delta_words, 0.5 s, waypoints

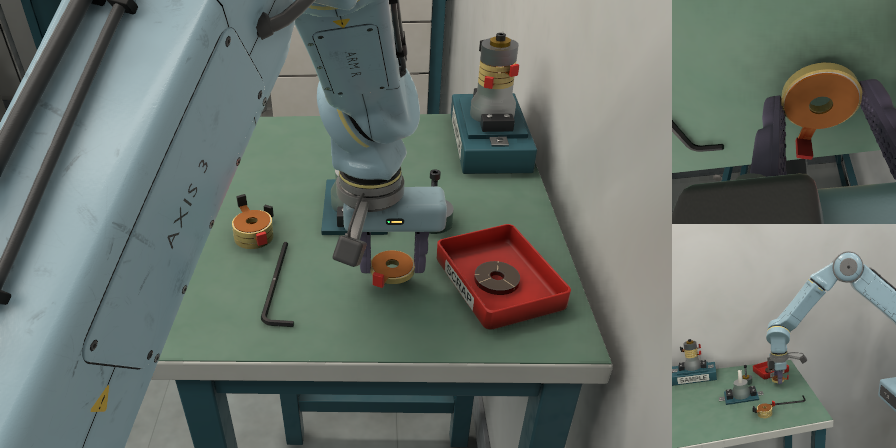R 20 468 561, 0 100 -1, 100 0 -4, 48. Camera 504, -2 60 80, 100 4 0

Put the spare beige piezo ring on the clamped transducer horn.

R left 36 up 105 away 147 tipaway 0 close 9
